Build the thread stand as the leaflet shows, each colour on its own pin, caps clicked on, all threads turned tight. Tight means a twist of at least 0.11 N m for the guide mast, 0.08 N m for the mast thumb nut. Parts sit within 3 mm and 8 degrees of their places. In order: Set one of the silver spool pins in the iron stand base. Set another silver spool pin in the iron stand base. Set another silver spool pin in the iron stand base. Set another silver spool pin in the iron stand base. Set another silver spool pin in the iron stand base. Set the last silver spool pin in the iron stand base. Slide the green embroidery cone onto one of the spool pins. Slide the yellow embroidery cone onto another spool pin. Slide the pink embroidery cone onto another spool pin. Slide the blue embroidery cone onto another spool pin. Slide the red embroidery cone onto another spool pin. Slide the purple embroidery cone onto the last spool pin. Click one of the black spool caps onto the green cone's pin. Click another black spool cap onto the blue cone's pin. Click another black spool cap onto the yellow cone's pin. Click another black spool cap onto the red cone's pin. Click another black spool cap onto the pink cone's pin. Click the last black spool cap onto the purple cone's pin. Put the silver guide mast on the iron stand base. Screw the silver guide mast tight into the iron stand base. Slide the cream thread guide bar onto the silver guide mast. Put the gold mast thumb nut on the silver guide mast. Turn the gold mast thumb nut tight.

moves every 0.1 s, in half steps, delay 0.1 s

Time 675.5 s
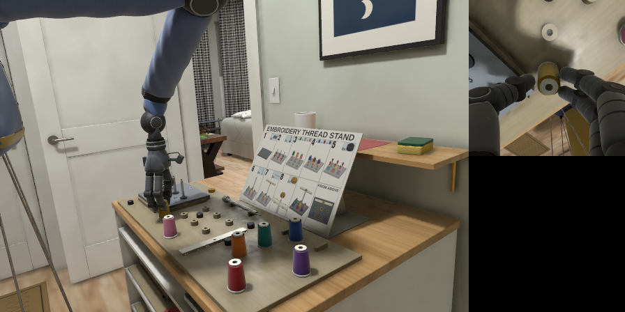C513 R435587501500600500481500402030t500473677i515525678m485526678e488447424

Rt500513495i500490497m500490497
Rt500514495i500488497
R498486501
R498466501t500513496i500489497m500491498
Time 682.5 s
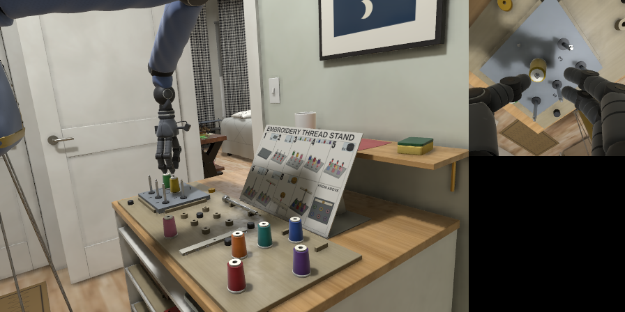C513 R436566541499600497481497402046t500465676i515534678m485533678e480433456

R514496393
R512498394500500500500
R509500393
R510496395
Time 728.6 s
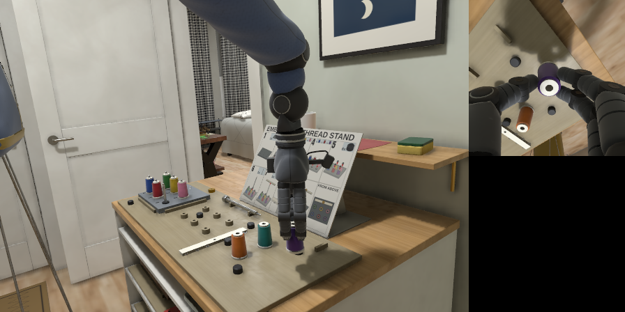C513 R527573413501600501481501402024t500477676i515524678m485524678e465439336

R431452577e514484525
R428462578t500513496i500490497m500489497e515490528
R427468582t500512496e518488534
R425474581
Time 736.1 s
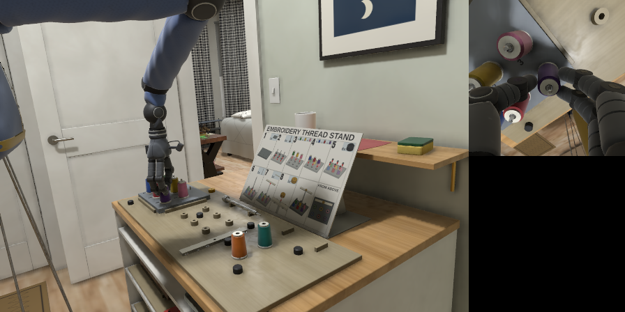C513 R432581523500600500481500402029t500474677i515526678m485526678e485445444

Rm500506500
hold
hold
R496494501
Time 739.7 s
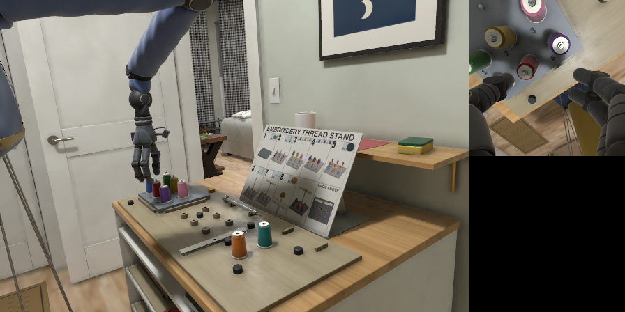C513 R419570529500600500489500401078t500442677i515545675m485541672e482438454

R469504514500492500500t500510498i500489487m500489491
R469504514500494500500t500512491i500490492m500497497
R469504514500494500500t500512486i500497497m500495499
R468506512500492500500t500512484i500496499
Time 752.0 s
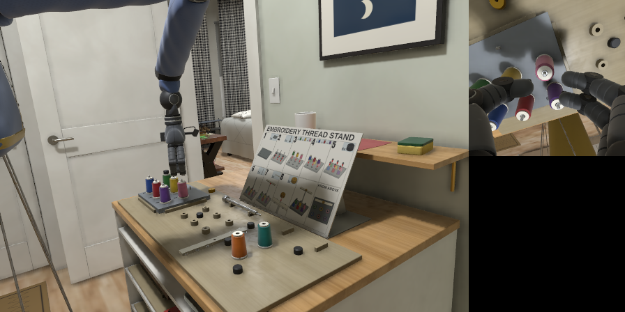C513 R446572528500600498520498402034t500471659i515528660m485528660e483435446

R551520407501468502500e516496399
R554528408500468500500e512500405
R548536414500470500500e509512413
R543552423500474500500e507526424
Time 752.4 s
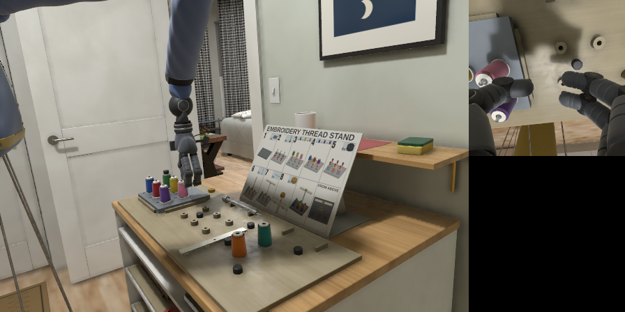C513 R458577509500600499542499409034t500471659i515528660m485528660e487434425

R533566437502478499500e505554431
R519564462502484499500e504572445
R508554482500490500500e503564471
R501530497500494500500
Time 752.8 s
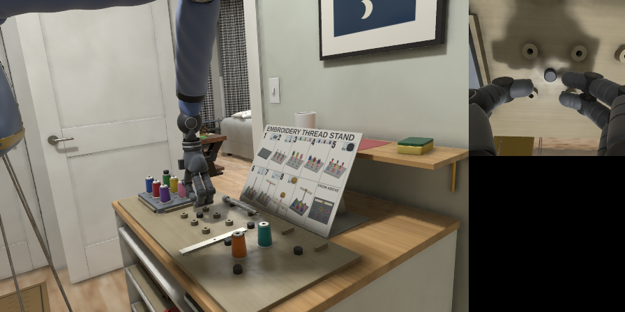C513 R464590497500600500555500416034t500471659i515528660m485528660e488443411

hold
hold
hold
R497498499
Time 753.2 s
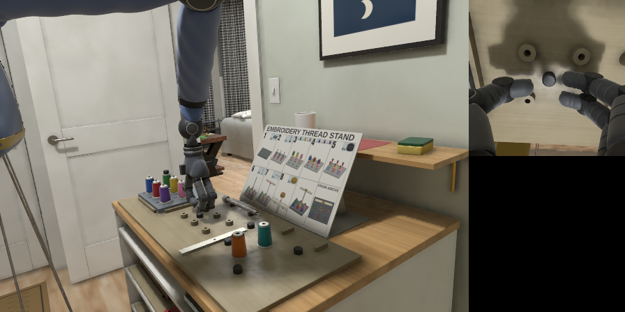C513 R464593497500600500556500417034t500471659i515528660m485528660e488447411

hold
hold
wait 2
R497510499
R499524498
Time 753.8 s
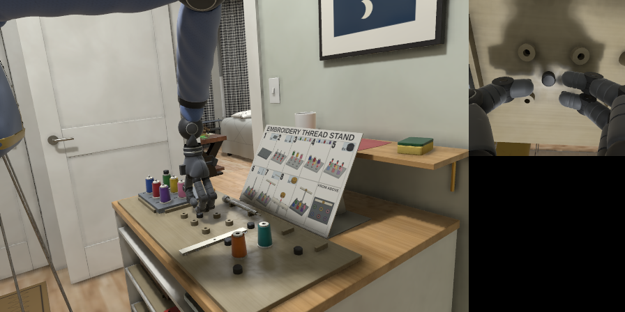C513 R464593497500600500556500417034t500471659i515528660m485528660e488447410

R499528498
R500522500
R498510501
hold
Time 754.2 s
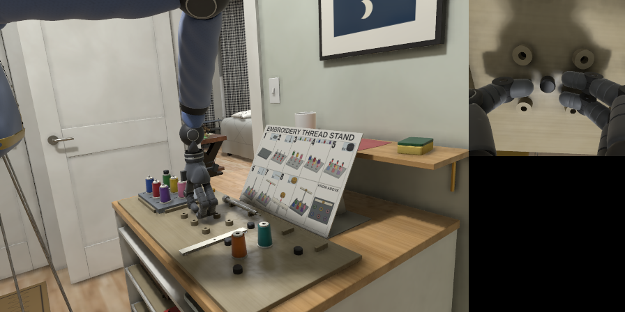C513 R465599497499600500556500417034t500471659i515528660m485528660e488451411

hold
hold
hold
Rt500508500i500495500m500495500
hold
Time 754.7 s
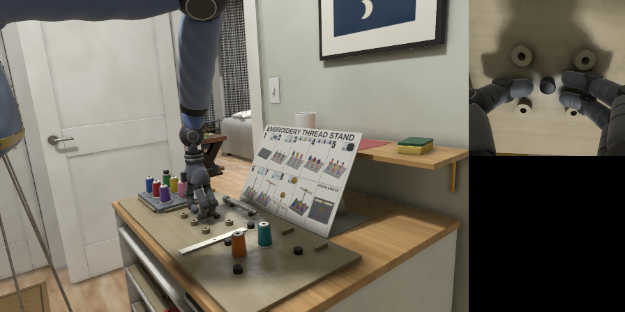C513 R465599497500600500556500417034t500471659i515528660m485528660e488451411

Ri500495500m500495500
Ri500495500m500495500
Ri500495500m500495500
Rt500501500i500495500m500495500
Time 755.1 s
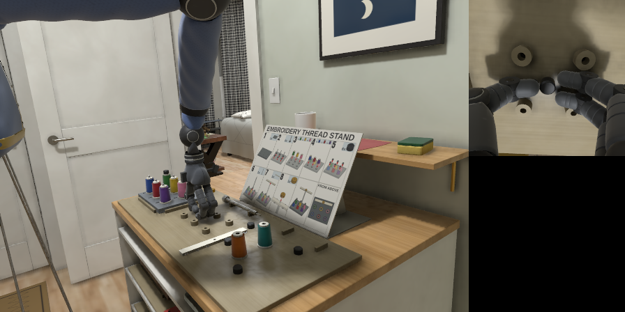C513 R465599497500600500556500417020t500479659i515522660m485522660e488451411

Rt500502500i500495500m500495500
Rt500503500i500495500m500495500
Rt500504500i500495500m500495500
Rt500501500i500495500m500495500
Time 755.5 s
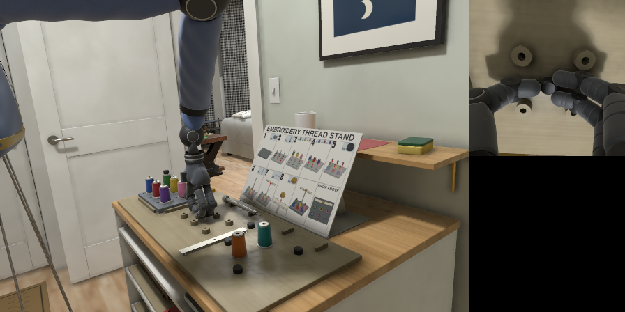C513 R465599497500600500556500417013t500481659i515516660m485516660e488451411

Rt500500499i500499499m500499499
Rt500502497i500498498m500498498
Rt500506496i500497497m500496497
Rt500507496i500496498m500495497
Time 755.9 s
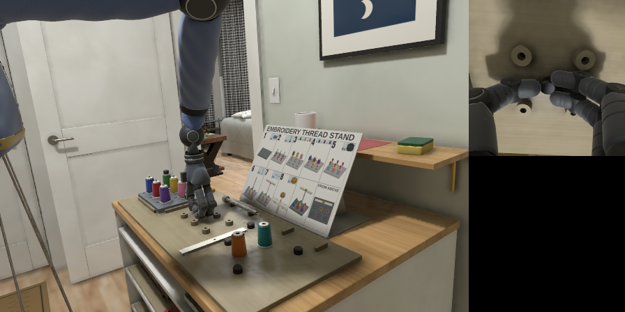C513 R465599497500600500556500417011t500481658i515514660m485515660e488451411

R496488501499502498500
R496468501t500506498i500495499m500494498
R492442507500508500500i500495498m500494497
R482420516500514500500
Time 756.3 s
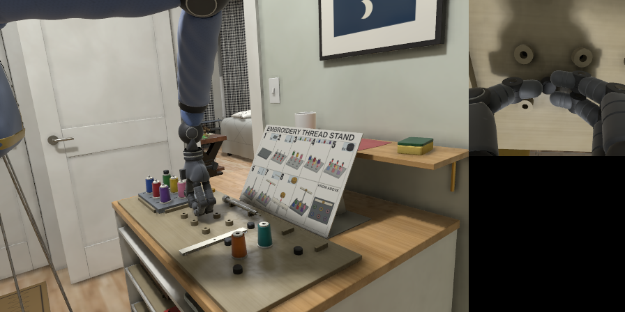C513 R464595497500600500555500417009t500483658i515514660m485515660e488450411

R467412530500520500500m500493497e500452515
R450416548498522501500
R439430563498524501500
R430446568498526501500
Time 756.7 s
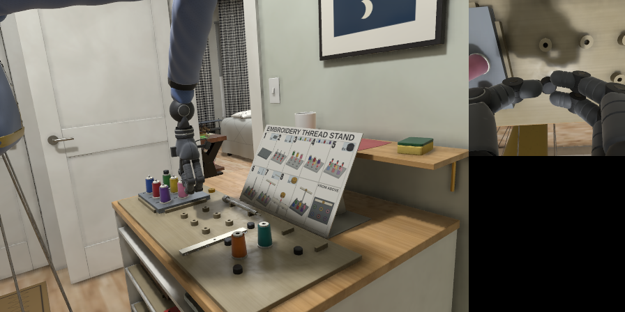C513 R457578504500600500542500409009t500483658i515514660m485515661e488440414

R427456572500528500500e492488583
R424466575499530498500
R422474576500530500500
R419478579500530500500
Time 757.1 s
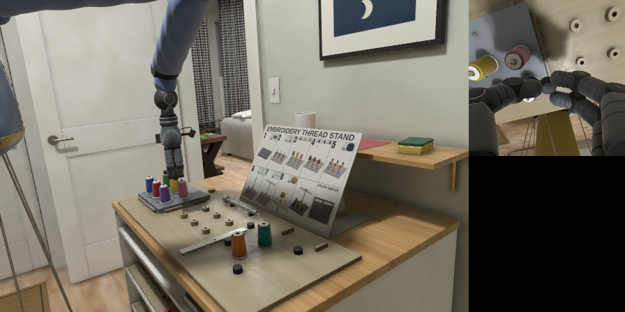C513 R442570519501600500522500403009t500483658i515514660m485515661e487437431

R419484577500528500500
R419488579500528500500e476510598
R421490578500528500500
R419492579500526500500
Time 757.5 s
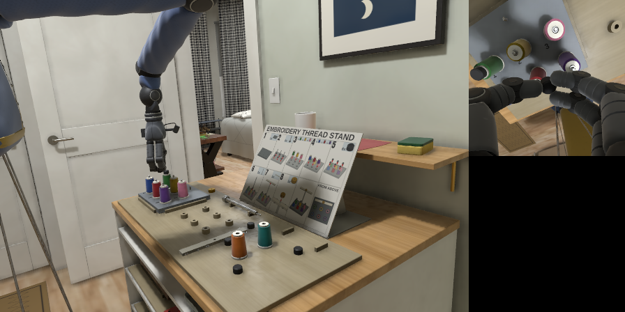C513 R426567535500600500501500400009t500483658i515514660m485515661e482439451

R421498576500524500500
R422504576500522500500e457496599
R438516561502518499500e455482589
R462528539502512499500e469498557
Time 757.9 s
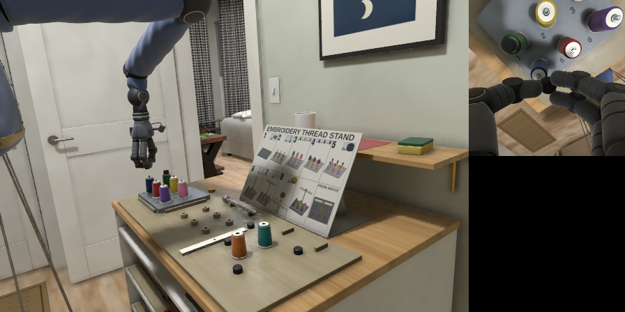C513 R410568551500600500484500401009t500483658i515514660m485515661e474441473

R482528516
hold
R499502498t500505498i500495497m500493495
R497498499500500500500
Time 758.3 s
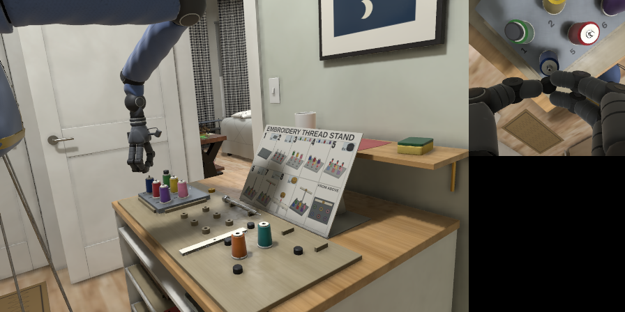C513 R407572555500600500481500402009t500483658i515514660m485515661e470441481

hold
R498500501
R504502500496500500500
R508502499494500500500
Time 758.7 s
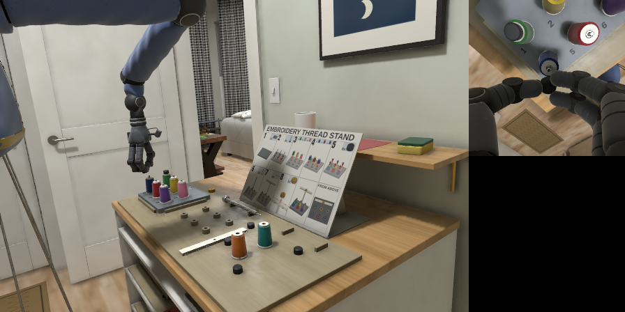C513 R407572554500600500481500402009t500483658i515513660m485515660e470441481

R508502499492500501500
R508502499492500501500
R508502499492500501500
R508502499494500500500
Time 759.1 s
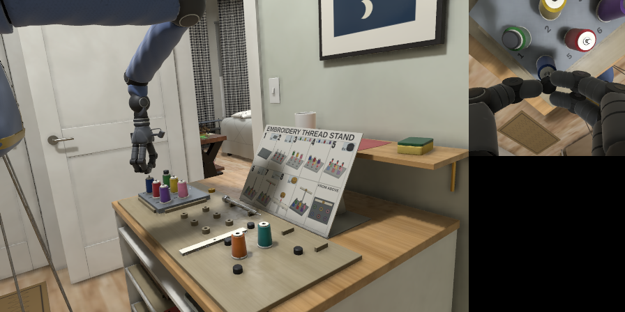C513 R409573554499600494481494402009t500483658i515513660m485515660e470441482

R504506499496500500500
R500508500
R498510501
R498510501
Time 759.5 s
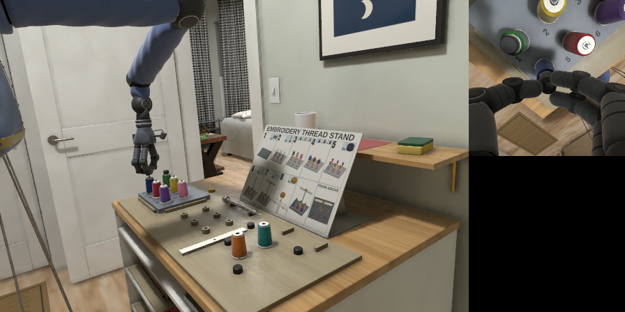C513 R410575554499600492481492402009t500483658i515513660m485515660e469442483

R497512499t500504499
R498510501
R498506501
hold
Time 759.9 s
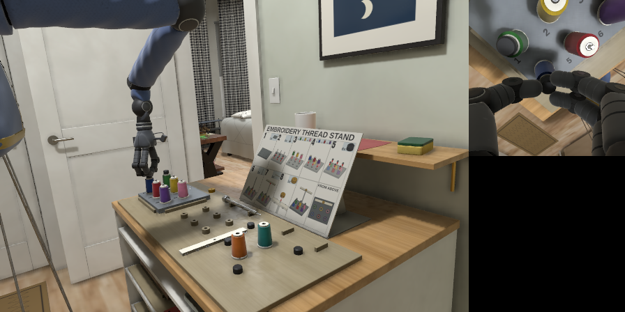C513 R410577554499600492481492402009t500482658i515513660m485515660e469444483

R498498501
hold
hold
hold
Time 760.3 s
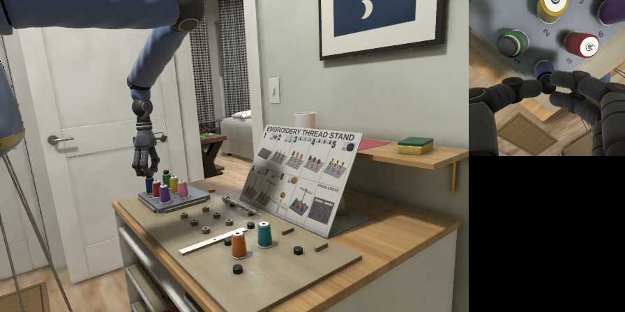C513 R410577554499600492481492402009t500482659i515513660m485515660e469444483

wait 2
R496500501t500509496i500492495m500490494
R496504501t500513494i500489494m500487493
R498508501m500486492
R498512501
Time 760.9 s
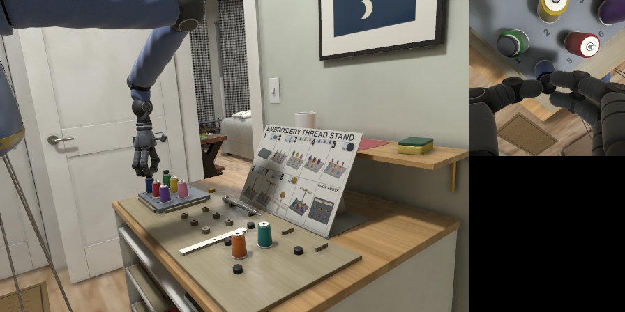C513 R410577554499600492481492402009t500483658i515513659m485515660e469444484

R497514499
R497516499
R496516501t500514491m500488494
hold
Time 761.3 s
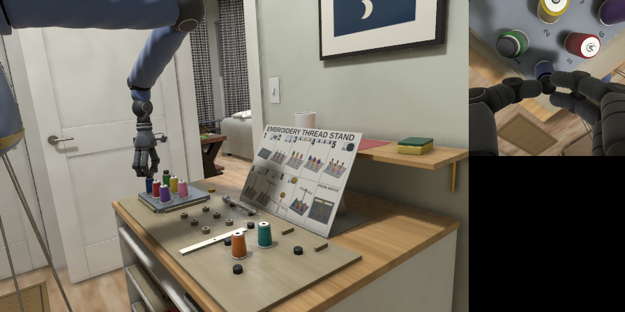C513 R411578554499600492481492402009t500483658i515513659m485515659e469445483

hold
hold
R497508499t500510495i500491497m500490497
R497502499t500504498i500497499m500496499
R496500500t500499500i500501500m500501500
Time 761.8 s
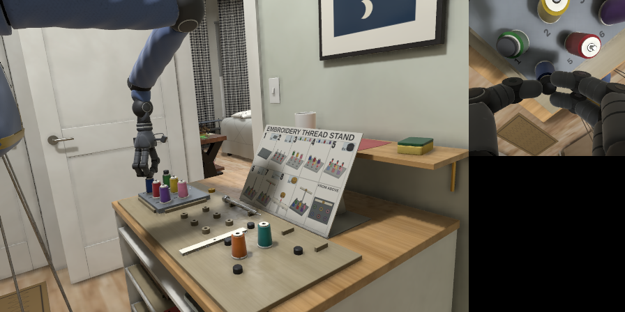C513 R411578554499600491481491402009t500483658i515514659m485515659e469445484

Rt500498500i500502500m500502500
Rt500496500i500504500m500504500
Rt500495500i500505500m500505500
Rt500488501i500514501m500512501
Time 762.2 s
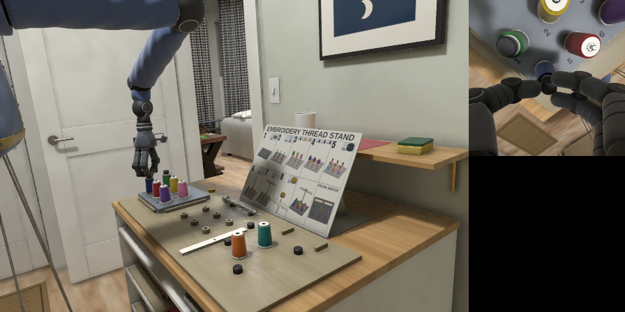C513 R410578554499600492481491402012t500481658i515515659m485517659e469445484

Rt500491501i500511501m500509501
Rt500494501
Rt500499500
hold
